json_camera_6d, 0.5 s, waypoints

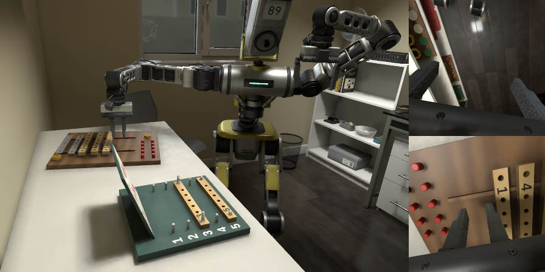R -327 -7 1123, -3 94 35, -97 5 -22, 27. L 362 -170 969, -4 94 35, 100 5 -2, 110. Base. Camera 486, 4 -94 -35
{"right": {"position": [-0.327, -0.007, 1.123], "rotation": [0.224, 0.344, -0.912, -0.974, 0.046, -0.221], "gripper": 0.027}, "left": {"position": [0.362, -0.170, 0.969], "rotation": [0.042, -0.347, 0.937, 0.998, 0.053, -0.025], "gripper": 0.110}, "base": [0.000, 0.000, 0.000]}

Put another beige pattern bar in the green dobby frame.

{"right": {"position": [-0.384, -0.016, 1.175], "rotation": [0.188, 0.352, -0.917, -0.981, 0.029, -0.190], "gripper": 0.027}, "left": {"position": [0.362, -0.170, 0.970], "rotation": [0.041, -0.348, 0.936, 0.998, 0.053, -0.024], "gripper": 0.110}, "base": [0.000, 0.000, 0.000]}
